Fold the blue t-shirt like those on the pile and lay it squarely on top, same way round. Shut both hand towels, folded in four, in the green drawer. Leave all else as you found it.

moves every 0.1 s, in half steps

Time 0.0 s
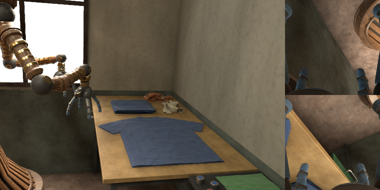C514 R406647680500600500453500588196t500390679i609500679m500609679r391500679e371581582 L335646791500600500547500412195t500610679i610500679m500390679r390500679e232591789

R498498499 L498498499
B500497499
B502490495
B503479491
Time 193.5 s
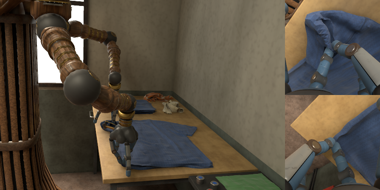C514 R480653535496600499595504532000t500495679i616500677m498510684r384500677e452544444 L457652656500600500476500597000t500511682i615500677m500493683r384500677e435527743

R508478503498502503500 L500460500
R509478504498502503500 L500460500
R509478504499500504500 L502460501
R512478504499500504500 L504458501
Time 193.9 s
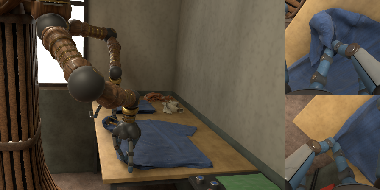C514 R483648536493600499595507531000t500495679i616500677m498510684r384500677e455542445 L458642657500600500476500597000t500511682i615500677m500493683r384500677e435521745

R515480503497502505500 L504458501
R517482504497502505500 L509460501e504466501
R517482504499500504500 L510462502e506464499
R517482504499500504500 L510460502e504466498
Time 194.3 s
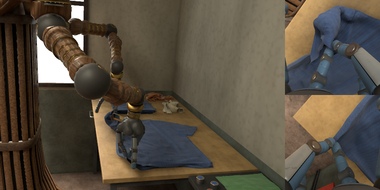C514 R486645536489599497595511530000t500495679i616500677m498510684r384500677e459540446 L460634657500600500476500597000t500511682i615500677m500493683r384500677e435514745

R519484504 L510462502e503466500
R520484507498502503500 L515464503
R520484507e525490517 L515464503
R523488506499500504500e525490517 L517466504
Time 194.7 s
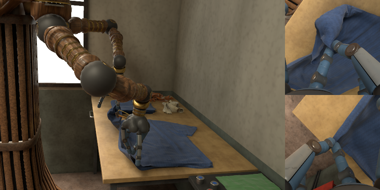C514 R491641537486599496595514529000t500495679i616500677m498510684r384500677e463538449 L463625657500600500476500597000t500511682i615500677m500493683r384500677e435506745

R523490506499500504500e523494516 L515470503
R520490507498502503500e521498515 L515472503
R512492504499502502500e515498510 L508482503
hold
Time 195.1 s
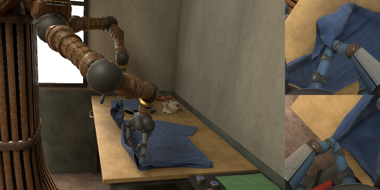C514 R496639538484599495594517528000t500495679i616500677m498510684r384500677e467537451 L467619658500600500476500597000t500511682i615500677m500493683r384500677e435502745

hold
hold
hold
hold
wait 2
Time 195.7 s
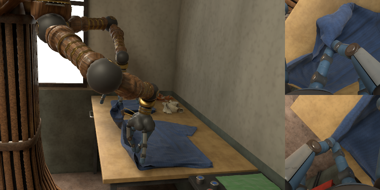C514 R496639538484599496594517529000t500495679i616500677m498510684r384500677e467537451 L467619658500600500476500597000t500511682i615500677m500493683r384500677e435502745

hold
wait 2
R508496503 L508498503
R517494504499500502500 L518496505
R519494504499500504500 L524494507
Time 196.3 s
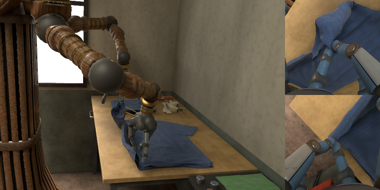C514 R498638539483598495594518528000t500495679i616500677m498510684r384500677e468536452 L470619658500600500476500597000t500511682i615500677m500493683r384500677e435501745

R519494504499500504500 L524496507
R521496505 L524496507
R518496505498500503500 L527496507
R518498505 L529496508
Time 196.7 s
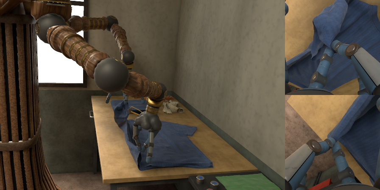C514 R503638540480598494594521528000t500495679i616500677m498510684r384500677e471536455 L476618660500600500476500597000t500511682i615500677m500493683r384500677e436501744

R520498507499502502500 L529498508
R520498507500502503500 L530498509
R520500507499500504500 L531498507
R519502504498500503500 L533500509e511500491
